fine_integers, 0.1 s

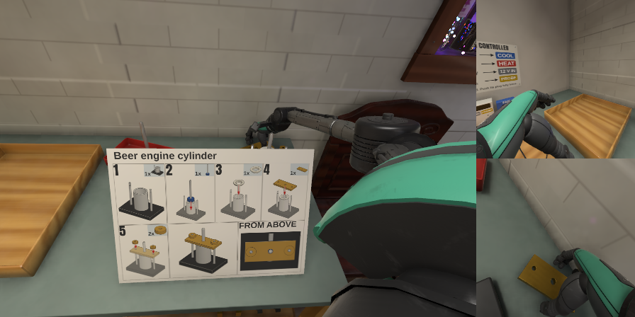R 562 -590 17, 1 -1 -100, 98 -18 1, 76, tips 15 1 124, 24 92 126, 6 92 125, -10 40 66, -21 39 59. L 485 249 204, 61 -41 -67, -78 -48 -41, 96, tips 15 12 123, 21 -106 124, 4 -106 125, -13 -107 122, -28 -104 102. Base. Head -41 37. Camera 107 -57 556, 54 -53 -65, -65 -75 6
56194,-58966,1688,24017,20109,-2,7585,1514,139,12447,2360,9246,12568,608,9203,12550,-976,3990,6588,-2099,3895,5949,48486,24904,20396,23826,-16039,12701,9600,1503,1196,12309,2112,-10564,12424,397,-10618,12530,-1256,-10691,12154,-2814,-10438,10222,0,0,0,-7172,6443

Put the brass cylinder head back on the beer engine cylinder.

56207,-58974,1449,24017,20106,1,7589,1510,161,12448,2357,9262,12566,605,9218,12551,-981,3981,6585,-2130,3961,5879,48488,24900,20389,23826,-16037,12700,9600,1501,1194,12310,2112,-10562,12425,397,-10616,12531,-1257,-10692,12153,-2814,-10437,10222,-6,5,-2,-7172,6443
